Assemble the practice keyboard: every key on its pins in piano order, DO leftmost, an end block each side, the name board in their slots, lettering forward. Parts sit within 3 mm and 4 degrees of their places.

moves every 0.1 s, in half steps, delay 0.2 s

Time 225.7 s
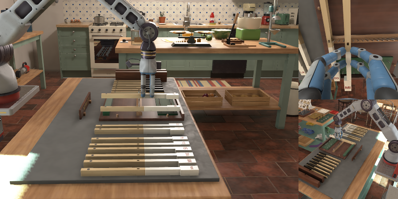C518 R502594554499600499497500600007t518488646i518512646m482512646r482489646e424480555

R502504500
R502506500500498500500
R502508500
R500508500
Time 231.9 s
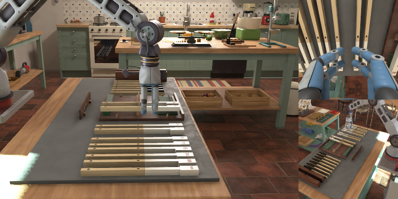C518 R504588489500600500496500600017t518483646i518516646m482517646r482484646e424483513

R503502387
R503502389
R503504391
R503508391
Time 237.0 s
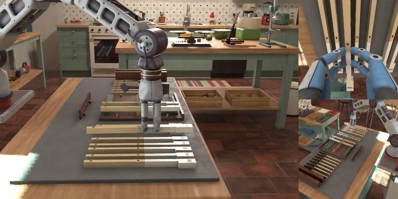C518 R504592466501600500496500600007t518489646i518512646m482512646r482489646e426492500

R495502612500500502500
R495500612
R495500612
R495500612
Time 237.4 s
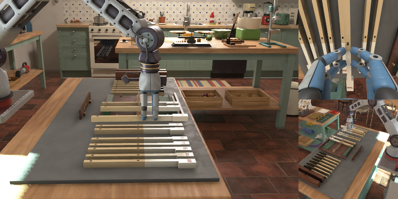C518 R504593492500600499496501600007t518489646i518512646m482512646r482489646e425483515

R495502612
R495500612500502500500
R495500612
R495502614
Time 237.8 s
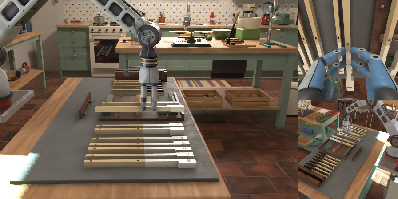C518 R503593513500600499496501600007t518489646i518512646m482512646r482489646e424481523

R497502611
R495502612
R495500612
R495502612
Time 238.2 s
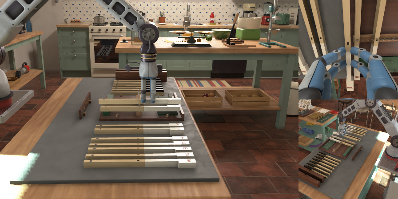C518 R503593536500600499497501600007t518489646i518512646m482512646r482489646e424479535

R496506603
R495506585
R496506563
R499504534
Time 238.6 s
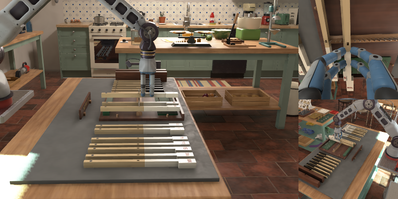C518 R502594558500600499497501600007t518489646i518512646m482512646r482489646e424480546

hold
hold
hold
R502500500500500502500
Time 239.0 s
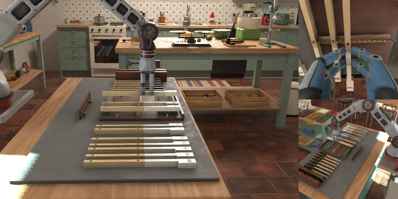C518 R502595564500600500497500600007t518489646i518512646m482512646r482489646e424481551

R504502499
R504506499
R502508498
R502510500
